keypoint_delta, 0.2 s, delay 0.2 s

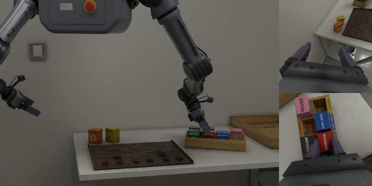R 330 489 1822, 49 87 -10, -19 0 -98, 43. L -483 369 1763, 60 56 58, 51 30 -81, 94. Base. Camera 568, 0 17 99, 100 -1 0

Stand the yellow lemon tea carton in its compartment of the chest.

R500493500502501515496501485 L500500500 B500500500
